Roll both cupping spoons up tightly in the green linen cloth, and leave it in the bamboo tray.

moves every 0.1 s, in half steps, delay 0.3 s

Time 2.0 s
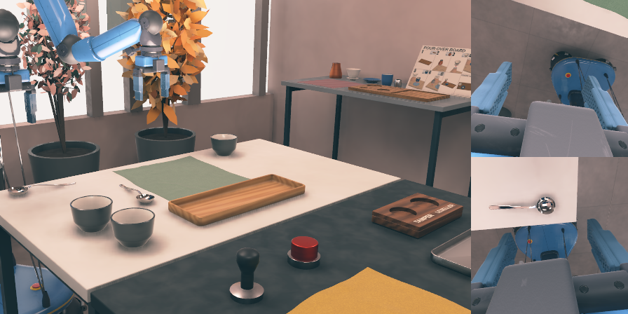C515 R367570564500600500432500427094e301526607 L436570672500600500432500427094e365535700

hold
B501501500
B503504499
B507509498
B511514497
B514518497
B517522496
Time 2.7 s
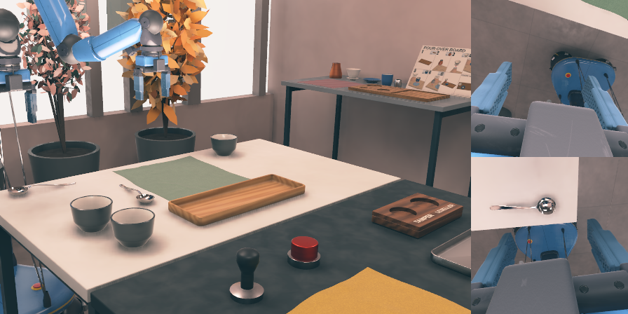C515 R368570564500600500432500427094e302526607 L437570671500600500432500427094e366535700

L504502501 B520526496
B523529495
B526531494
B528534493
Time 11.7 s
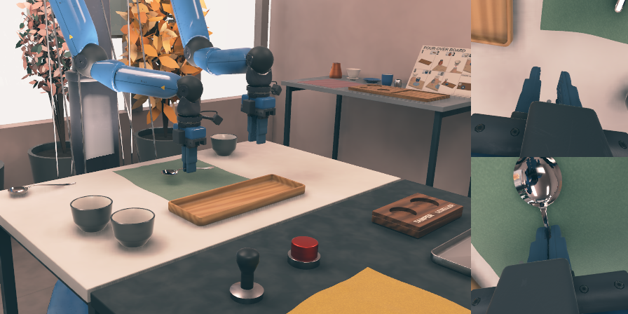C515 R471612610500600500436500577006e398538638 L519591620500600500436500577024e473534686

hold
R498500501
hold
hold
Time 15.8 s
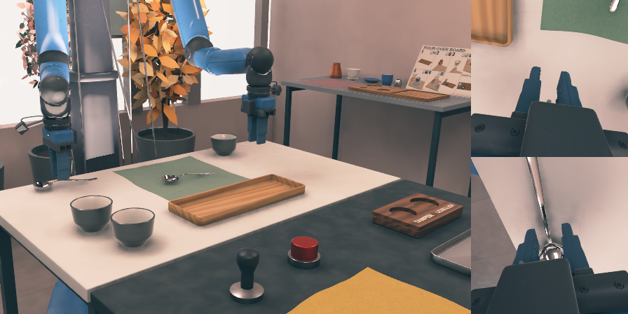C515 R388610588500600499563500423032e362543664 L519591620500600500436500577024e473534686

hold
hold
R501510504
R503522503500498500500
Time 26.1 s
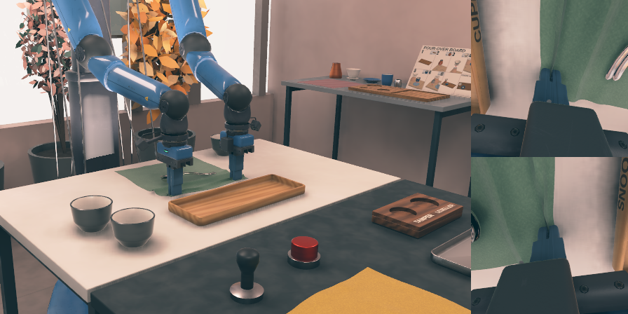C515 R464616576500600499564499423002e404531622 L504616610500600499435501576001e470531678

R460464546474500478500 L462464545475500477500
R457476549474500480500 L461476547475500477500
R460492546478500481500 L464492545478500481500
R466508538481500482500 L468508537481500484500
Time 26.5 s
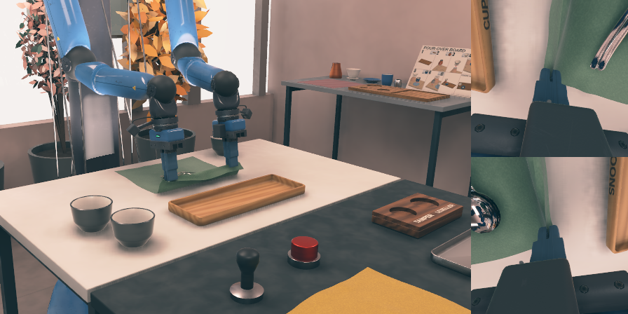C515 R461606580513598485563480425002e388540635 L500607615513598484437520575001e460540696

R470524535481500484500 L470522535481500484500
R470532535482500486500 L470532535481500484500
R469534533484500486500 L472534534484502486500
R473532530486500487514 L473532532484502488514
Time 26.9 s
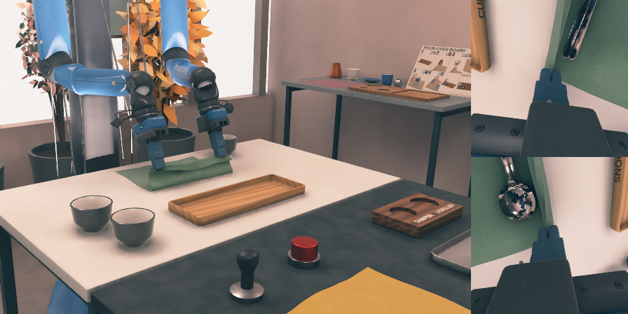C515 R453604590526592470559460430001e368544649 L493604623525592470440539570001e450544717

R485520521492500492500 L482520519
L495506505
hold
L502502499500500500500
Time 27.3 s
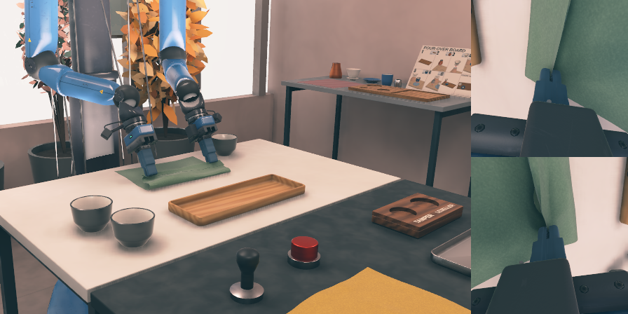C515 R446611598536583457553444436001e354543656 L486612632536583457447556564001e446543732

R499500498
hold
hold
hold
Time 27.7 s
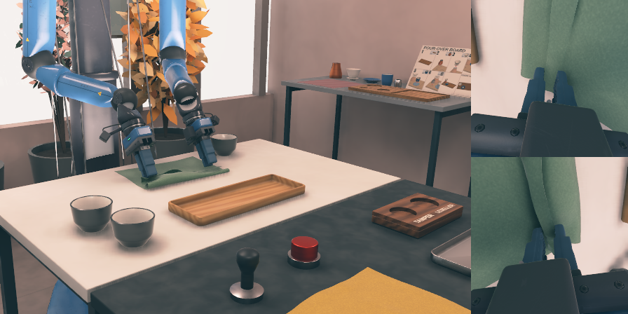C515 R445612599537582456553443437015e353543656 L485613632536582456447557563015e446543733

hold
hold
hold
hold
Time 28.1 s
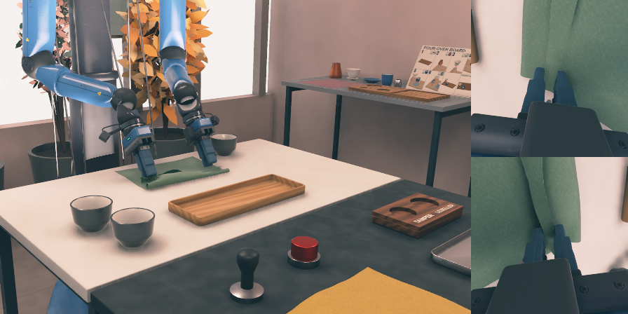C515 R445612599537582456553443437015e353543656 L485612633536582456447557563015e446543733

R500500500
hold
hold
R489480513508500508500 L487480514508500506500
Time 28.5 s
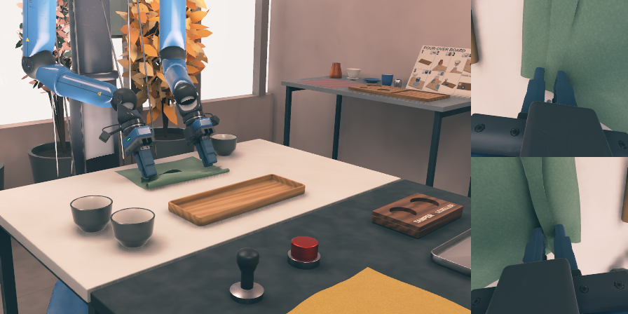C515 R445612598537582456553443437015e353543656 L485613632536582456447557563015e446543733

R475464529516500514500 L475462529518500514500
R468466537522500519500 L468466537523500519500
R465478540524500521504 L466478542524500521504
R462492545524500521500 L460492546525500523500
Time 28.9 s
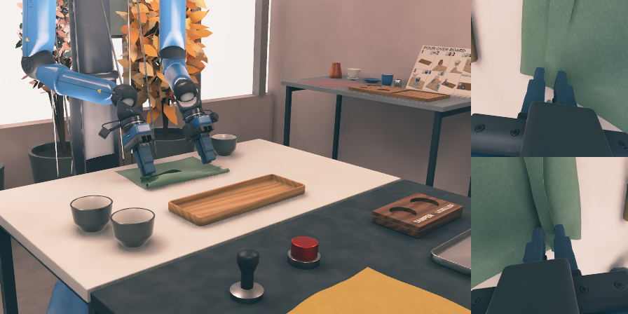C515 R443609600534585460555448435015e353543656 L483609635534585460445552565015e445543734

R459506548525500523506 L457506549526500522506
R457512549526500522500 L457512550526500522500
R457514550526500522500 L456514553526500522508
R459514550526500522500 L456514553526500522500
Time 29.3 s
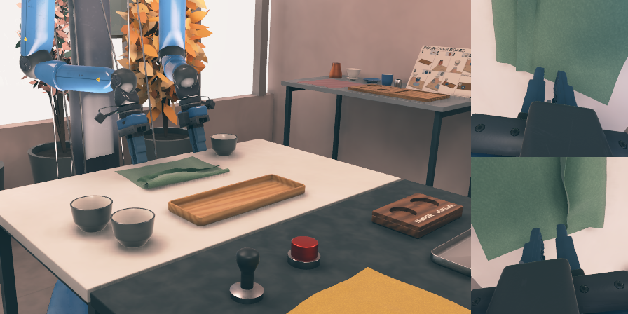C515 R435606610520595476561469427022e351542657 L475606644519595476439531573015e445542735

R462512545524500521500 L459514548524500521500
R476506527514500513500 L476508527514498513500
R492502508505500505503
L500500500
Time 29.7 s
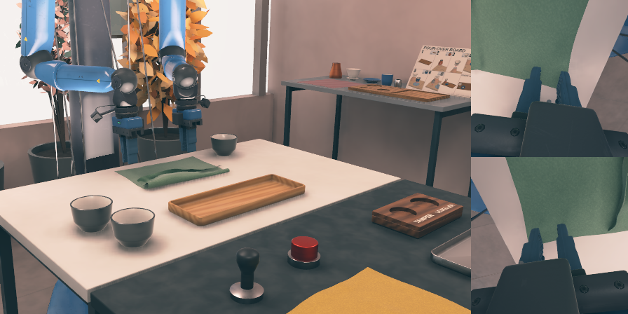C515 R426609621504600496564494423021e352542657 L466609656503600496436505577023e445542736

hold
hold
hold
hold
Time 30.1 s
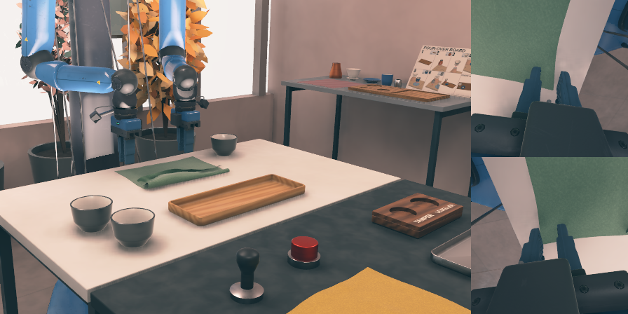C515 R424609623500600500564500423021e352542657 L464610658500600500435500576023e445542735

hold
R504518499500502500500 L507516496500504500500
R506534498500504500500 L513532493500506500500
R506534498 L511534493
R504526499 L505526497
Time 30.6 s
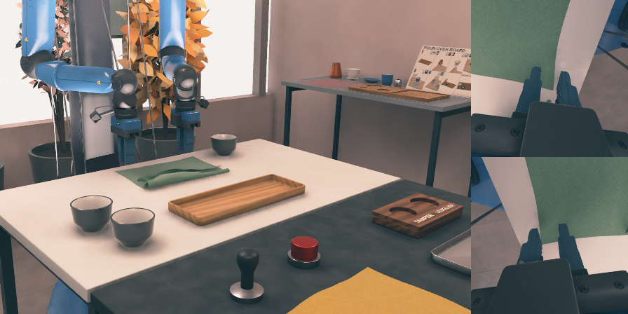C515 R424610623500600500564500423024e352542657 L464610658500600500436500576023e445542735

R500514500 L500516500
R499506502499500498497
R499506502500500500493 L499508502500500500494
R498506501
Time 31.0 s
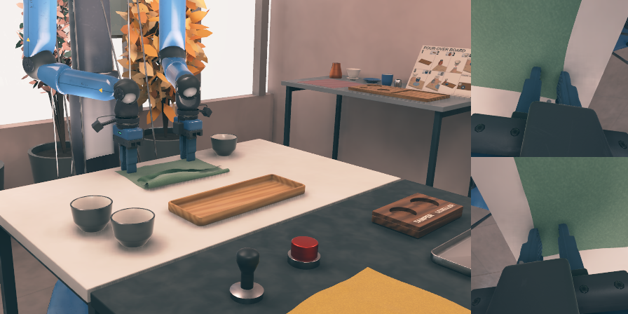C515 R425616623500600500563500422024e354543656 L466616656500600500437500578023e445543733

L501508502502500499494
hold
L499508502500500500500
hold
